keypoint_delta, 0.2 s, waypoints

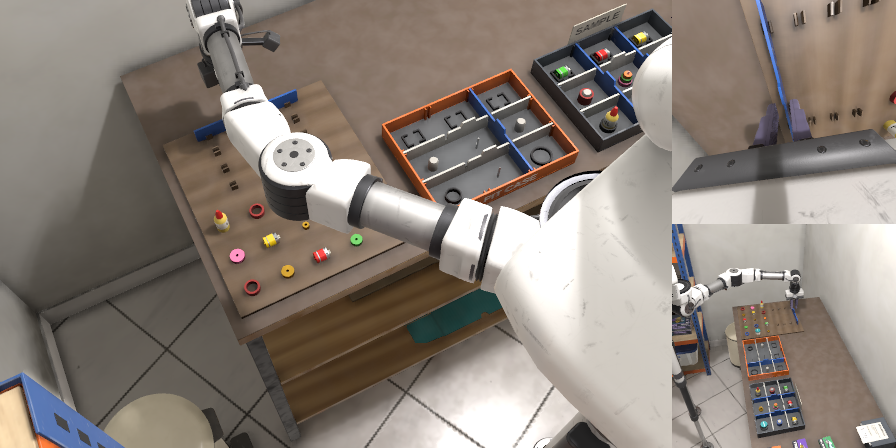R -235 1014 840, 0 100 0, 44 0 -90, 18. Base. Camera 1085, -5 87 50, 100 5 0

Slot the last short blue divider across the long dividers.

R507516504 B500500500
